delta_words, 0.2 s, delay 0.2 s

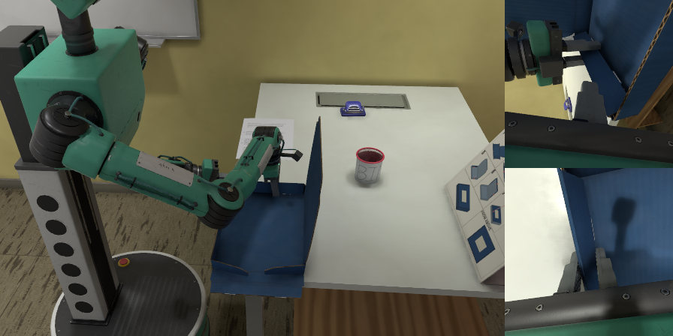R 59 1012 1258, 14 99 0, -9 1 -100, 20. L -72 964 1254, 94 29 17, -31 95 7, 0. Base. Camera 1030, -1 59 81, 100 2 0

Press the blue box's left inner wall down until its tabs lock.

R down 2 near 1 tipaway 0 close 20 L right 18 up 1 away 3 tipaway 6 cw 3 tipleft 5
